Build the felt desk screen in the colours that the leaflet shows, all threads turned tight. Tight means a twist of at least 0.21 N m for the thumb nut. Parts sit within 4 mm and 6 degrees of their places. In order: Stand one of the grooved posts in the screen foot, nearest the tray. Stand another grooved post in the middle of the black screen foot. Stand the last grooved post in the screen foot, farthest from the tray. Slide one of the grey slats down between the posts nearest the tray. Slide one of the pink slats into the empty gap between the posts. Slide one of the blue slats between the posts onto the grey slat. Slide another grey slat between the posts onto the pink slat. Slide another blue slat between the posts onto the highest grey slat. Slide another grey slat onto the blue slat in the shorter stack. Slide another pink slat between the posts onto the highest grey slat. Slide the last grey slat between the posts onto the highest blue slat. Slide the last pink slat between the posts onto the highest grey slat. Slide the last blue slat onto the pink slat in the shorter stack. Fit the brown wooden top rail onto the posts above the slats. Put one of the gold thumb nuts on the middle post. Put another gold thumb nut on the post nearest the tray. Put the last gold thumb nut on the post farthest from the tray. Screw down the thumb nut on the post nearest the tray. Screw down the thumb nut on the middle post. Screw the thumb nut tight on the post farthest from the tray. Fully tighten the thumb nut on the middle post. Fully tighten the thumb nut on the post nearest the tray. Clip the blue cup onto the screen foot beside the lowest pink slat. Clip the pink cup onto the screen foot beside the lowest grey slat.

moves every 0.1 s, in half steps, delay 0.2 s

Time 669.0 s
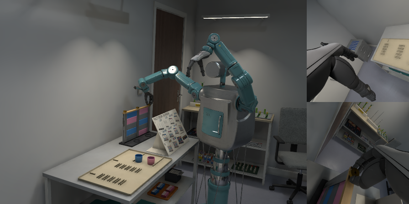C511 R493619853500600500573500568018t513530624i522563625m505563625e543547833 L563533643500600500584500554097t515512623i521394624m504394625e628538636

R498498504t513529488i498481493m500492497
R498498504500504500500
hold
hold
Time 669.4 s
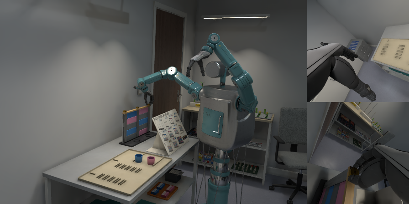C511 R493619852500600500577500564018t518530624i521564625m504561625e542548833 L563533643500600500584500554097t515512623i521394624m504394625e628538636

hold
R498498504501500501500t508522492i499486495m500494498
Rt503508498i500495499m500498499
R497498503t500499500i500501500m500501500
R497498503500500500500t501499500
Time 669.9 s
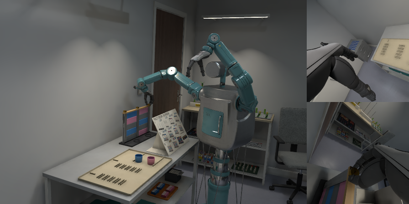C511 R493619853500600500576500565018t518530624i521564625m504561625e542548833 L563533643500600500584500554097t515512623i521394624m504394625e628538636

R497498503500496500500t501499500i500502500m500502500
R499496501500492500500t501498500i500502500m500502500
R500496500500478500500t501495500i500506500m500507500
R500498500500462500500t499493500i500506500m501509499e521478505
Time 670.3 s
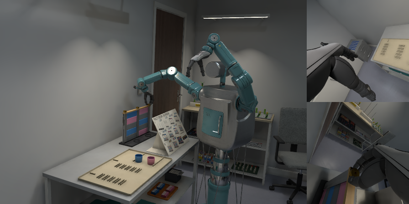C511 R493619853500600500575500566023t517527624i521567625m504564625e543548833 L563533643500600500584500554097t515512623i521394624m504394625e628538636

R500498500500430500500t498495500i500504500m501508500
R501500499500406500500t498498500m500503500
R503502497500424500500
R501506499500458500500
